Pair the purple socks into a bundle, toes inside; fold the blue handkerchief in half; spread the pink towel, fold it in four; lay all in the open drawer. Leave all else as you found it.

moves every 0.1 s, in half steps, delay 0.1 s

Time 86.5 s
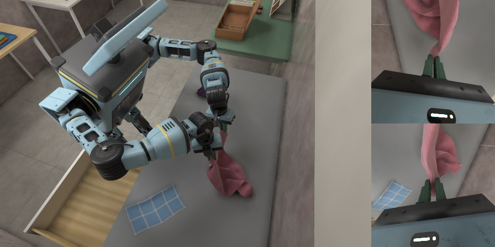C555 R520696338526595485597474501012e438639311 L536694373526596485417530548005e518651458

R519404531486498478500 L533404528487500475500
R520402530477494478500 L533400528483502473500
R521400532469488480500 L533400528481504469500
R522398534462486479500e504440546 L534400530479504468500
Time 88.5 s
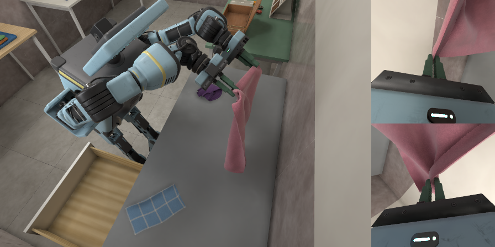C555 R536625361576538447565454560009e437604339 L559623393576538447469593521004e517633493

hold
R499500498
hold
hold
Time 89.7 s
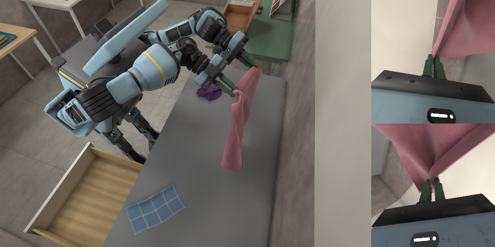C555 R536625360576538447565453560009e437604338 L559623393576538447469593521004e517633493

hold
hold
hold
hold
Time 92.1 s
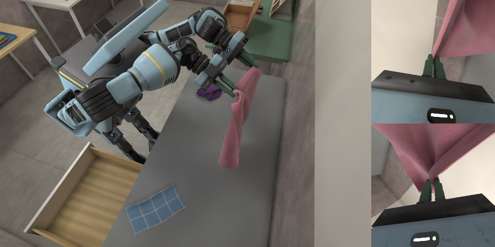C555 R536625360576538447565453560009e437604338 L559623393576538447469593521004e517633493

hold
R481520508500500504500 L483520507505500504500
R463540515505498509500 L465542514507500510500
R445548520509498513500e496516466 L445550520509498513500
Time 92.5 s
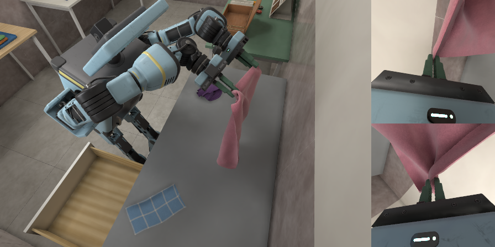C555 R535626361575539447566454560009e436604338 L557625393575539448468592522004e517633494

R431548523512498519500e495516464 L430548526512498519500
R419548527514498522500e487506471 L417546530517498523500
R415548531516498526500e483500477 L409546534518496525500
R417548530519500528500e487502480 L411546533518496526500
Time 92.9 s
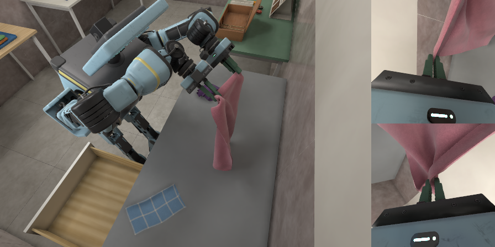C555 R523635365572550452569457558009e434607331 L545634398571550451458586528004e516633497

R424548527522502529500 L417546530519496531500
R432550522525506530500 L425548529520494534500
R439550521528510531500 L430548526521494536500
R441550520530512532500 L432548525522494538500e500492479
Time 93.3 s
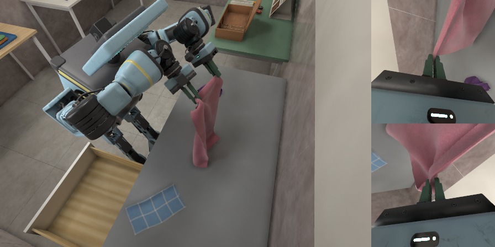C555 R505646371560570460577463552009e433608327 L527644405560570461441572537004e516631495

R441552520531512533500 L430550526522494538500e500494479
R441552520530512532500 L432550525522494538500e500494482
R442552519530512532500 L433552524522494538500e497488490
R445556520530512532500 L433554524522494538500e498492488
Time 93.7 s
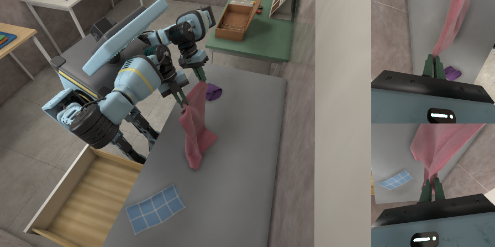C555 R492656376538588473589473537009e434614322 L512655410541588476423547543004e516630492

R443558521528514531500 L432558525520494537500
R439568521522516534500e509536484 L428568527520492537500
R437572522516520535500e512534489 L426572528517492536500
R435580523514522535504e515540490 L426578528516494535500
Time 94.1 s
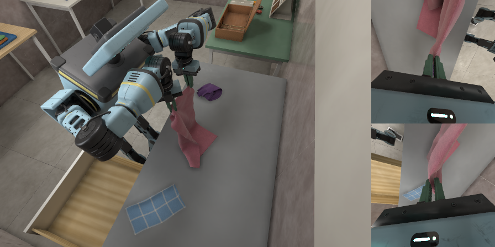C555 R478671381512599492597491522009e435622317 L496670416512599494411514544004e517632490

R437582522514522535500 L426580528514494535500
R439580521514522535500 L427580525514492535500
R439582521514522535500 L430580526516492535500
R441582520511522533500e509556486 L433580524515494533500
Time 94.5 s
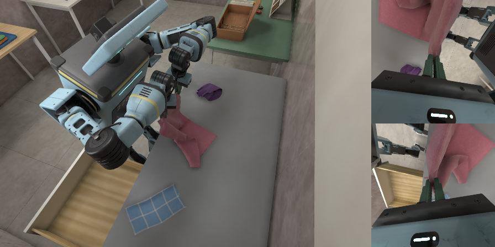C555 R464688385485599502599515506008e438632315 L480687422486599505409485539004e520642489

R443582521509522529500 L433582524514496531500e508574494
R445582520504522525500 L438582524510496524500e504574495
R445586520499522523500 L440586523507496521500e501570502
R449584518495524521500 L443584521505498518500
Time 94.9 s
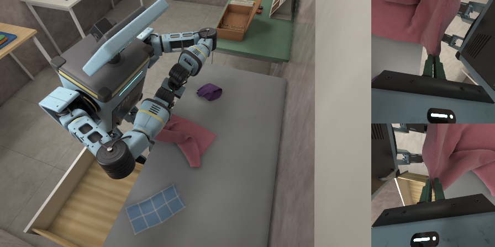C555 R451706390464593512593537491008e441645312 L465705428465592515414462533004e521657487

R449588518495524521500e510556506 L446586522507498517500
R454584515497520520500e507554505 L451582519506498515500
R459580513498516517500e506554506 L458578515505498513500
R469572510499510512500 L468570512503498510500
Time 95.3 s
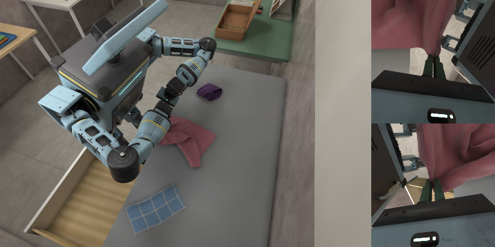C555 R440725394453587516583550475008e443657314 L454723432453586518419450530004e520671487

R479562507501504506500 L476562510502498508500
R483556507501500506500 L481558508501500506500
R485550506501500506513 L486552507503500505517
R490530503502500504500 L491530505
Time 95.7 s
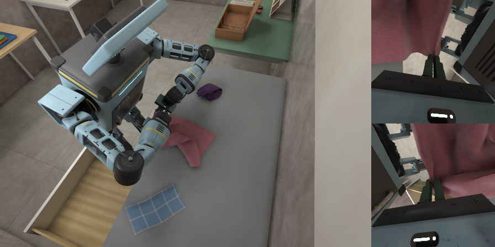C555 R434739396447583518578556472008e443668315 L448738434447583519422444528004e518682488

R496510502503500501530 L496510500500500500528
L498498501
R498494496499500498500 L502492504
R500474487497500495500 L509474509498500496500
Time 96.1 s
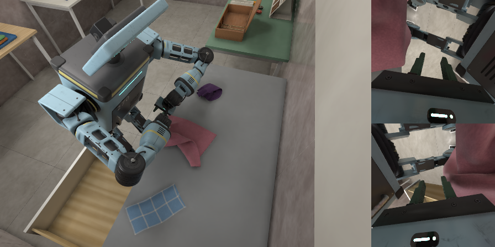C555 R433743396446582519577558473040e443671316 L447741434446582520423443527040e517684488

R506454477496500493500e490456481 L518456513496500493500
R514444470496500488500e485442476 L530444514496500488500
R526444464495500487500 L543444509495500487500
R553458454492500481500 L565460491494500480497
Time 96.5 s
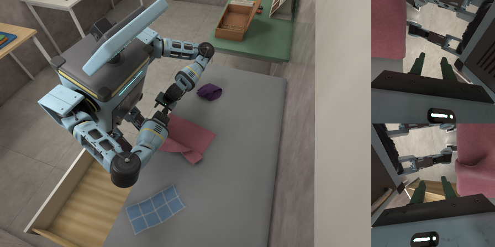C555 R434734392451585517580552471040e441663312 L450733437451585518420447529040e518678492

R579474449490500476497 L589476471491500475500
R595486448490500473500e491464491 L600488458490500473500e506460499
R602492449490500473500e495468496 L604494457490500473500e505466497
R602494449490500473500e497476499 L604496457490502473500e504474491
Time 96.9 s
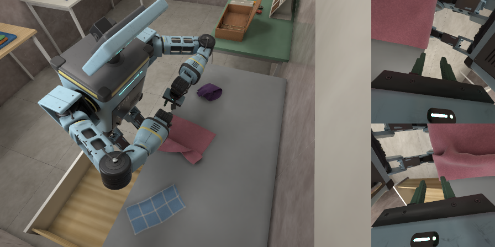C555 R447728383463592513587539469037e437653308 L465727433463592513413461531037e520669495

R603494450490500473497e498482501 L605496454490502473497e503478489
R602494449490500473500e502486504 L605496454490500473500e502482487
R602494449490500472500e503488505 L603496455490500473500e504482486
R602496449488500473500e506492506 L603498455490500473500
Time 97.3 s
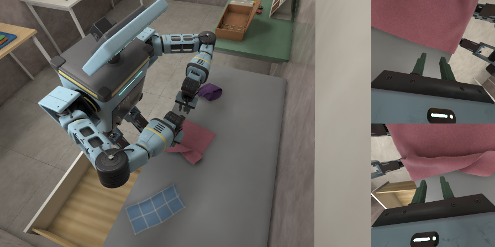C555 R469727372482598506592519467034e437649308 L487726424482598507408481533034e520664493

R603494450490500472497e506494506 L605496454490500472497
R603494450490500473500e510496511 L605496454490500472500
R598496450490500473500e509500509 L601498456490500473500
R596494454490498473500e510502511 L597496458490500473500
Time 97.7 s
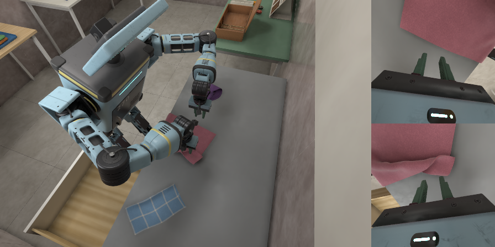C555 R494726360504600498594496466031e438648310 L513725413504600499406504534031e521661489

R581496460491498478500e510504511 L584498462492500477500
R550498476495500487500 L550498476494500485500
hold
hold
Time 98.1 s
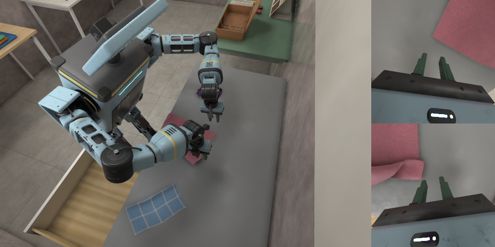C555 R510725352518598493593480467031e440649312 L529724405518598494408519533031e522660485

R498500501499500498500
R500500500 L500502500
hold
hold
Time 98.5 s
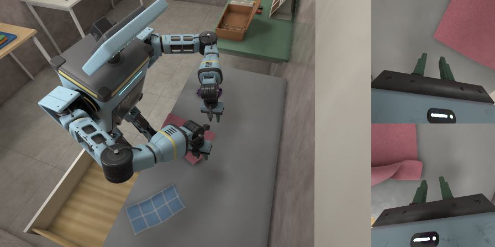C555 R511725351519598492592479467031e440649312 L530724405520598493408521533031e521660485

hold
R499500503
hold
hold
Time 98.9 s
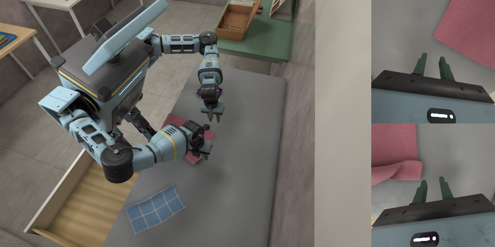C555 R511725351520598492592479467031e440649312 L530724405520598493408521533031e521660485

hold
hold
hold
hold
R489510517504508507503 L492510489504506507503
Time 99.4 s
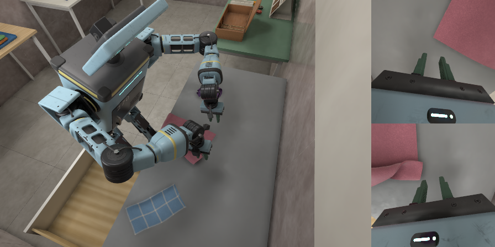C555 R511725352519598492592479467031e440649312 L530724405520598493408521533031e521660485

R479522534507514512509 L483522477507514512509
R472532546509518518500 L479530468508520519500
R470532550510522519504 L478532466509522520503
R471530544509520518500 L479530468509520518500
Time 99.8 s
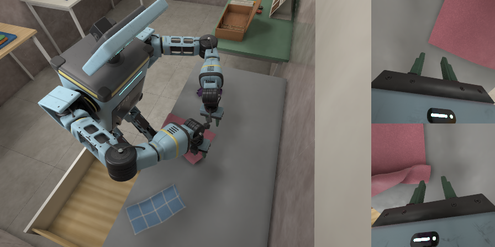C555 R508728356513599494591486461040e443652314 L528727402513599495409514540040e522662480

R476524535507516514500e512510514 L482524475507516514500
R486514521505510509500 L490512485
hold
L500500500500500500500
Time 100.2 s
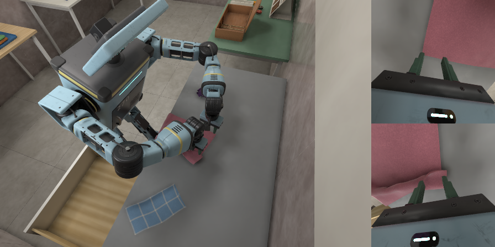C555 R502734365500600500585500447044e446654318 L524733395500600500415500552043e521666472

hold
hold
R500500500
R499512498502502499494 L499512498
R497532495502506499500 L498532496498502501500
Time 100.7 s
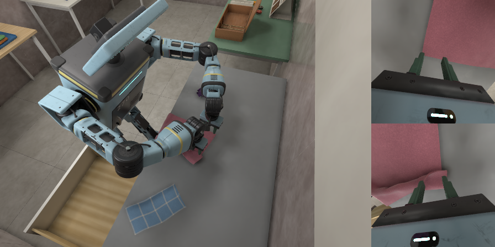C555 R502734365500600500585500447044e446655318 L524733395500600500415500552043e521666471

R495546491500508500494 L496548497498504501500
R496544493 L499548498
R498534496500502500500 L499536498
R499518498 L500520500
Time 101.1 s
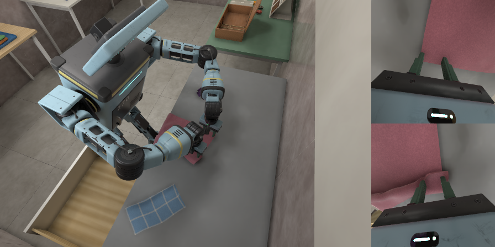C555 R501741364500600500583500444037e446659317 L523740395500600500416500554043e520671471

R500508500499502498497 L500508500
R500506500499500498496
R500504500500500500500
hold
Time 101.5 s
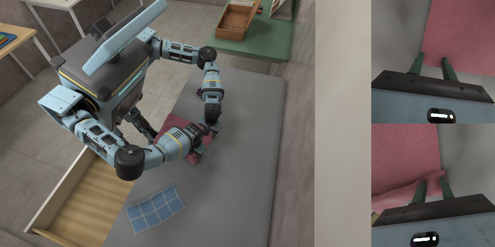C555 R501744364501600500582500443033e446661317 L523743395500600499416500554043e520672470

R502504499500500500494 L500506500500500500494
L500504500
R501504497500500500494 L500504500500500500494
hold
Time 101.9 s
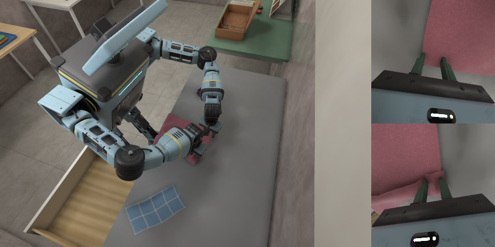C555 R501744364500600501582500443028e446661317 L523743395500600499416500554038e520672470

R502504499500500500494 L501504502500500500494
hold
R502504499499500498494 L502504499500500500494
hold
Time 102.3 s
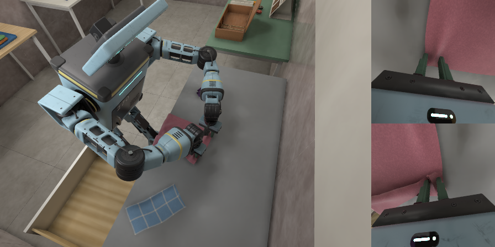C555 R501744364500600501582501443018e446661317 L523743395500600499416500554026e520672471

R501504497500500500496 L500506500500500500494
hold
R501504497498500501497 L501504502501500502494
hold
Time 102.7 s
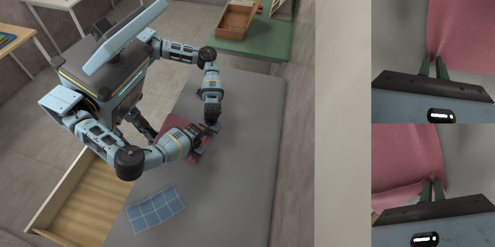C555 R501744364500600501582500443009e446661317 L523743395500600499416501554016e520672470

L503504501502500499497
hold
R502504499500500500497 L502506499500500500497
R502504499500500500504
